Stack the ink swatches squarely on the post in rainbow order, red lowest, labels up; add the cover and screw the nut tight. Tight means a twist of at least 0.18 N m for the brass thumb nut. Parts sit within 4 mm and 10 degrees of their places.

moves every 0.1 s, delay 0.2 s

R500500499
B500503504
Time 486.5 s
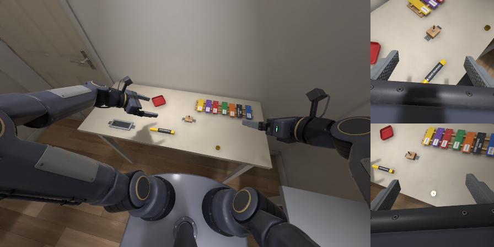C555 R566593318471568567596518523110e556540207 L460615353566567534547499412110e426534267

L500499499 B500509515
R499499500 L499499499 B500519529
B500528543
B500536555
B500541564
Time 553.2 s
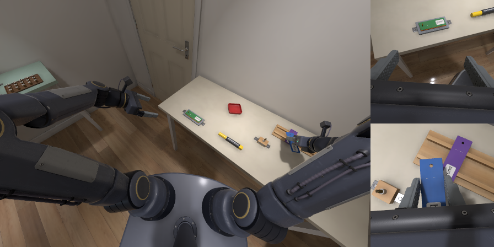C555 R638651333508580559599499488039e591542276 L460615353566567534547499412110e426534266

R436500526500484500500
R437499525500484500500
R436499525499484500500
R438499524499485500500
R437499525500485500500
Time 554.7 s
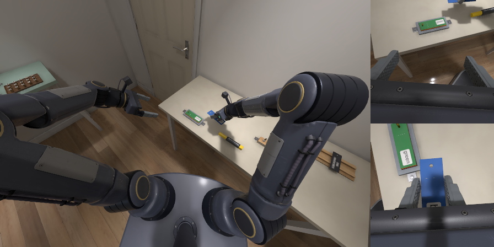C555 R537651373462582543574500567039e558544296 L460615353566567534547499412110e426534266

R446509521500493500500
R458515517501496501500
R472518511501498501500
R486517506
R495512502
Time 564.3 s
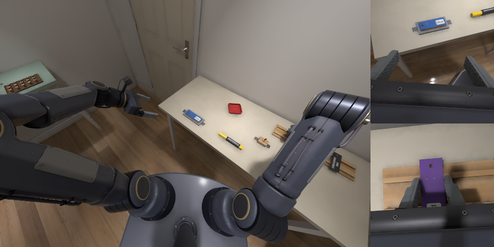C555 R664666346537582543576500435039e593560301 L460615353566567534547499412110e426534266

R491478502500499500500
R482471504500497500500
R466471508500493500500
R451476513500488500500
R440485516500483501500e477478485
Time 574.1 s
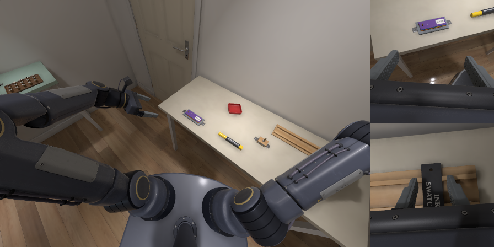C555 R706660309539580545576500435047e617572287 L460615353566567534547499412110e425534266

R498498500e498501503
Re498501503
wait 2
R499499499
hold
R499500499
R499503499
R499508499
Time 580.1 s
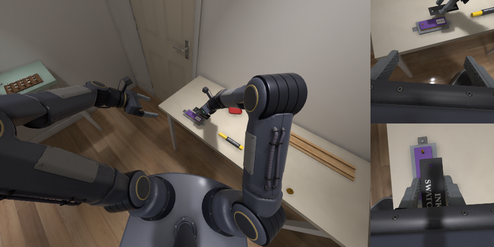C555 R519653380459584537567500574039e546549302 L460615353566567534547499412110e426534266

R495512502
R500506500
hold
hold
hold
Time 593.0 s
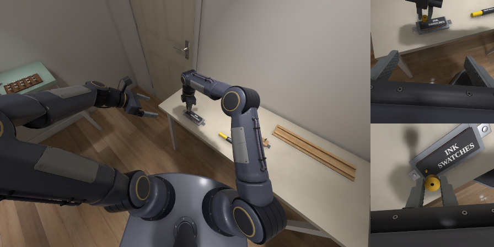C555 R504655386500600500536499407025e544573321 L460615352566567534547499412110e426534266

hold
R501499499500499500500
hold
hold
hold
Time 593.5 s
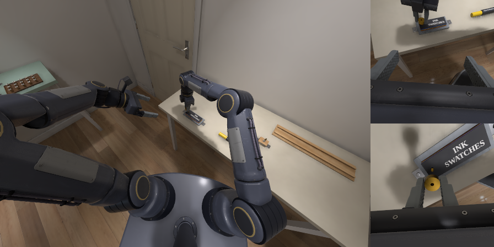C555 R502657387500600500536500407025e542577323 L460615352566567534547499412110e426534266

hold
hold
R502499499
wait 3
R503501499
R506505500
R507508501
R506510500
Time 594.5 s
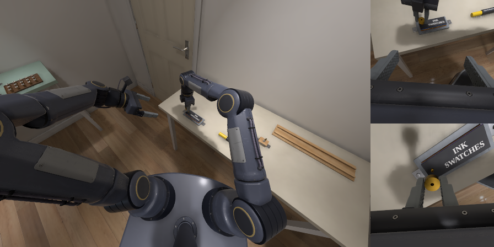C555 R503658387500600500536500407025e542577323 L460615352566567534547499412110e426534266

R504508500
R502506499
R501504499
R501504499
R501504499
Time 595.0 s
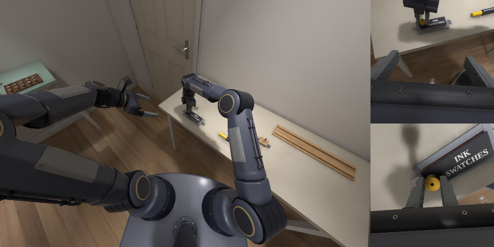C555 R505662388500600500536500407025e543578324 L460615352566567534547499412110e426534266

R501503499
hold
hold
R501500499500508500500
R501500499500518500500
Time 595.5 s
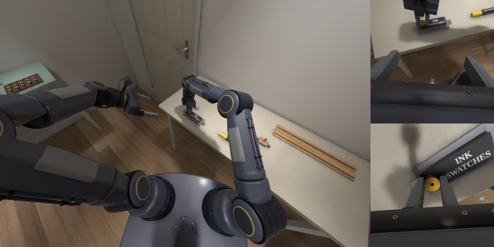C555 R505664388500600500536500407025e543579324 L460615352566567534547499412110e426534266

R500500499501529500500
R500500499501538500500
R501500499500546501500
R501500499500552501500
R501500499500555500500
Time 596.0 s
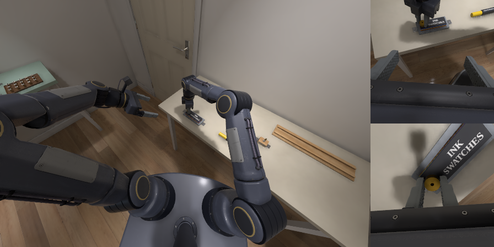C555 R505664388501600500497500400025e541578324 L460615353566567534547499412110e426534266

R501500499500556500500
R501500499500555500500
R501500499500555500500
R500500499500556500500
R500500499500556500500
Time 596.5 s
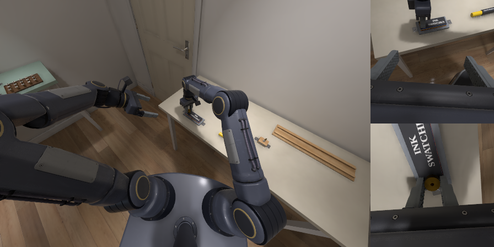C555 R505664388500600500410500457025e536576321 L460615353566567534547499412110e426534266

R501500499500556500500
R501500499500556500500
R501500499500557500500
R501500499500556500500
R501500499500556500500
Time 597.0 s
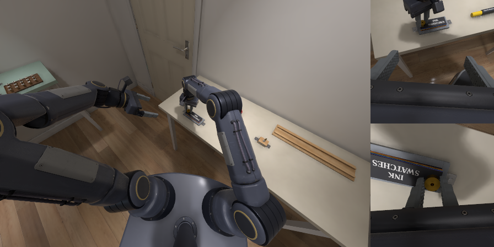C555 R505664388500600500411500546025e531576320 L460615353566567534547499412110e426534266

R501500499500557500500
R501500499500556499500
R501500499500556499500
R501500499500555500500
R501500499501555500500
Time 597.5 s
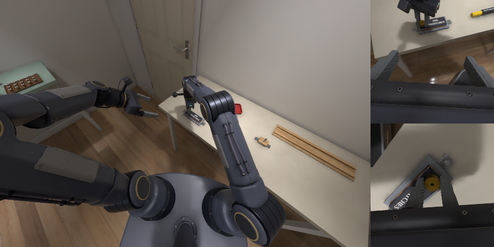C555 R505664388500600500504500600025e524577318 L460615353566567534547499412110e426534266

R501500499500551500500
R501500499500544500500
R501500499500533500500
R501500499500523500510
R501500499500513500509
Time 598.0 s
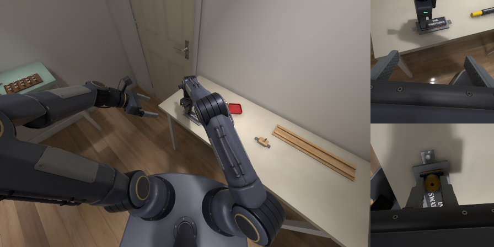C555 R505664388500600500581500559025e520578316 L460615353566567534547499412110e426534266

hold
hold
hold
hold
hold
hold
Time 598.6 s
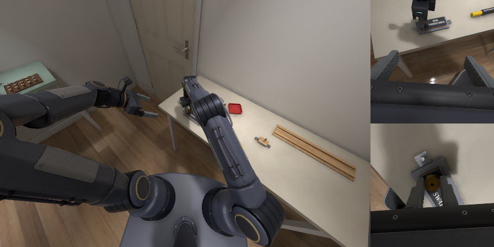C555 R505664388500600500589500545025e520578316 L460615353566567534547499412110e426534266

hold
hold
R500499498500491500500
R500499498500481500500
R501499499501470500500
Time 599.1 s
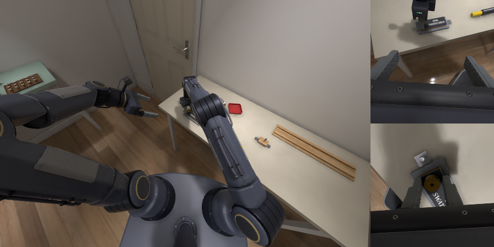C555 R505664388500600500589500546034e520578316 L460615353566567534547499412110e426534266

R501499499501460500500
R501499499500451500500
R501499499500445500500
R501499499500442500500
R501499498500441500500
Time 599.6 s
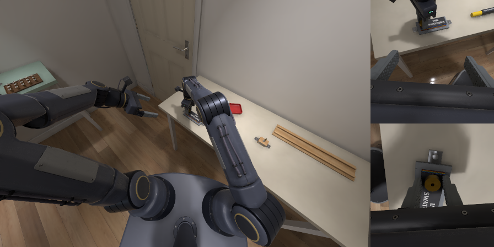C555 R505664388500600500538500593034e523577317 L460615353566567534547499412110e426534266

R500499499500441500500
R501499499500442500500
R501499499500441500500
R501499499500441500500
R500499499500442500500
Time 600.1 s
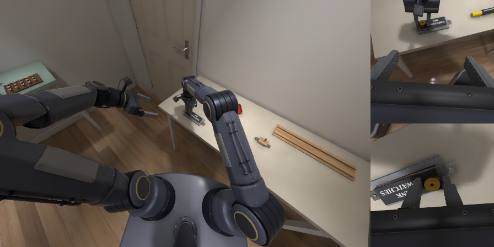C555 R505664388500600500436500577034e529576319 L460615352566567534547499412110e426534266

R501499499500442500500
R501499498500441500500
R501499498500441500500
R501500499500440500500
R501500499500441500500
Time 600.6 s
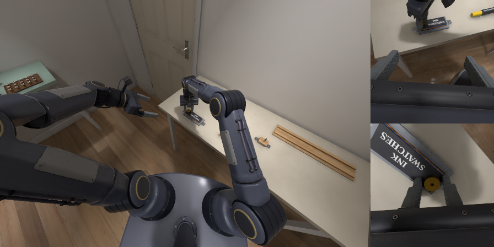C555 R505664388500600500405500469034e536576321 L460615352566567534547499412110e426534266

R500500499500441500500
R501499499500441500500
R501499499500441500500
R501499499500442500500
R500499498500441500500
